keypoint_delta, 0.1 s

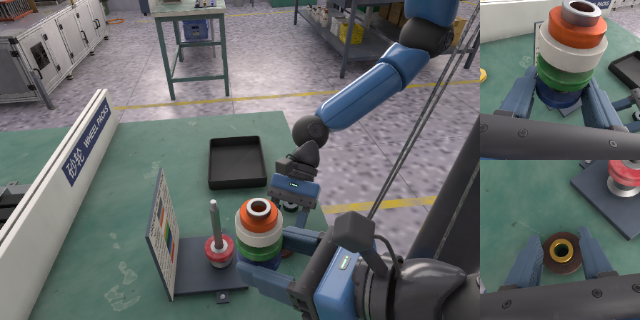R 62 496 376, -31 67 -67, -91 0 42, 45. L 15 321 220, -77 34 54, 57 0 82, 55. Camera 531, -3 62 79, 100 4 0

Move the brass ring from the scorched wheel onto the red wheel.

R500500500464500517536501483 L500499500495500492506500508
